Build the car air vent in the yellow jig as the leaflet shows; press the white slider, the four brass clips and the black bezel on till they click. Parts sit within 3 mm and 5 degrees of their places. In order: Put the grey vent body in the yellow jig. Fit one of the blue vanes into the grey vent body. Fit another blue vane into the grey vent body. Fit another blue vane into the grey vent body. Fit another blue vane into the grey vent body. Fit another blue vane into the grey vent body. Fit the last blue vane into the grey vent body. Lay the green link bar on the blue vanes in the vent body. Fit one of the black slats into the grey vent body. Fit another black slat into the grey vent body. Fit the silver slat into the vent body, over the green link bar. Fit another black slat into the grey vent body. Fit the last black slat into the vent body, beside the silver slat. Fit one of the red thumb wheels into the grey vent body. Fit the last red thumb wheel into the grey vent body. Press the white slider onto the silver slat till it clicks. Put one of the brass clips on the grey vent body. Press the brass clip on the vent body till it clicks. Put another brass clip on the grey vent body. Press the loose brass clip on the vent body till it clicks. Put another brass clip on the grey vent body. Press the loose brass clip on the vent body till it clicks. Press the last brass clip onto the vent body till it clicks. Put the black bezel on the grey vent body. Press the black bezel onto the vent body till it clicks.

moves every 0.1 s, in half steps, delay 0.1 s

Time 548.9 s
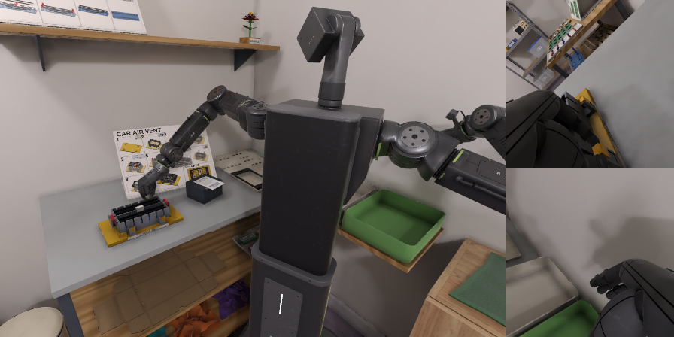C524 R643570448450585516533502594080t513490603i518589604m503590605r489590602l476588586e657569353 L399632468494600493576509565005t512474604i513451606m505463555r491465549l482466544e468544517

Lt500505500i499493500m500500501r500500501l500500501
Lm500501503
Lt501501500m500502504r500503503l501502503
Li500499499m500502504r500502503l501502503
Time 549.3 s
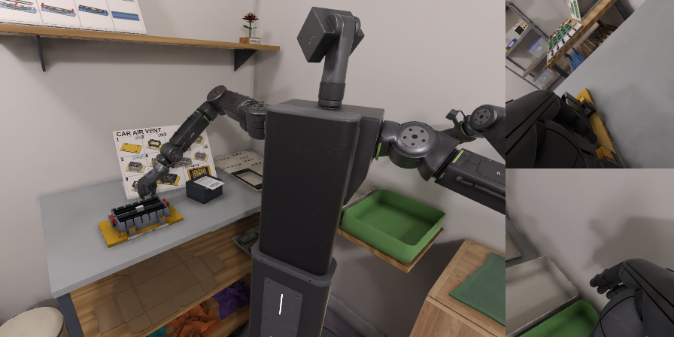C524 R643570448450585516533502594080t513490603i518589604m503590605r489590602l476588586e657569353 L399632468494600493576509565012t512478604i512445606m505464557r491465549l482466545e468544517

Lm500501503r500501503
Lm500500502r500500502
L502498501r500500502l500500502
L508494506m500499501
L517490511m500499501r500500502
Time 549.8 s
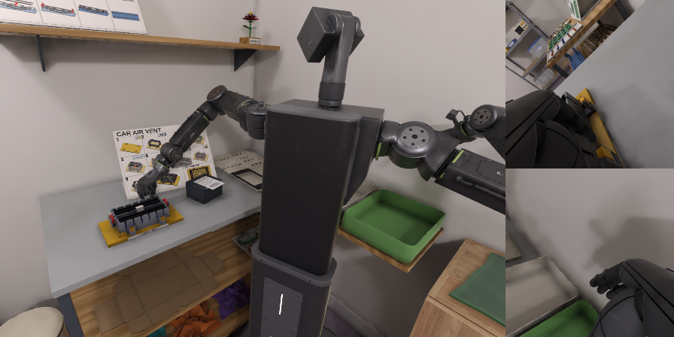C524 R643570448450585516533502594080t513490603i518589604m503590605r489590602l476588586e657569353 L399632468494600493576509565010t513477604i513445605m505465560r492467553l482468548e468544517

L520496515m500499501l500500501
L518504514m500499501
L512512507m500499501
L506514502
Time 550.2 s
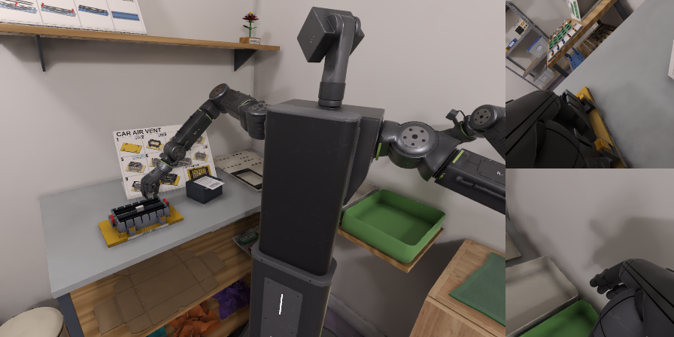C524 R643570448450585516533502594080t513490603i518589604m503590605r489590602l476588586e657569353 L402632471494600493576509565010t513477604i513444605m505464561r492467555l482468550e470542519

hold
L501502498
L501484498
L501466498i500500501
